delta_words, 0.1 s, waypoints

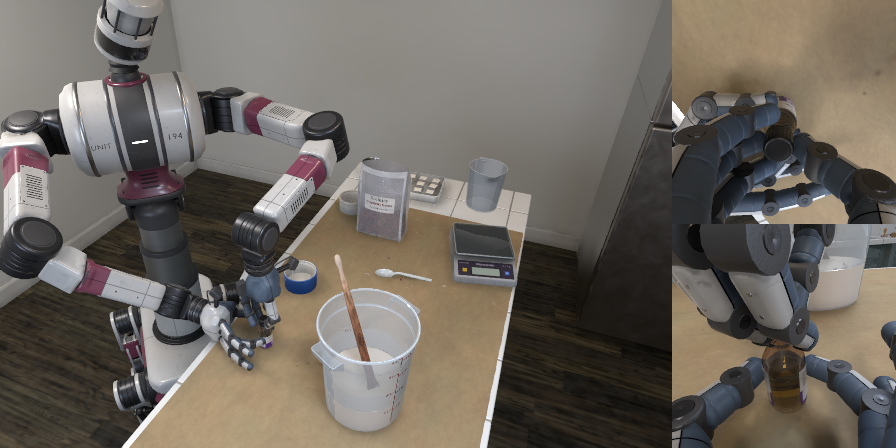R -162 839 802, 94 14 -30, -31 0 -95, 25, tips 0 -22 144, 23 78 145, 0 21 146, -23 78 145. L -153 791 797, 0 100 0, 59 0 -81, 16, tips 0 14 144, 23 -12 147, 0 -20 146, -23 -12 147. Camera 874, 0 56 83, 100 -1 0

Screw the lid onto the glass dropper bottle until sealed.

R left 1 tipaway 0 close 14t500523491i500501500m500466484r500501500 L down 2 near 1 cw 25 close 14t500478489i500500500m500535481r500500500
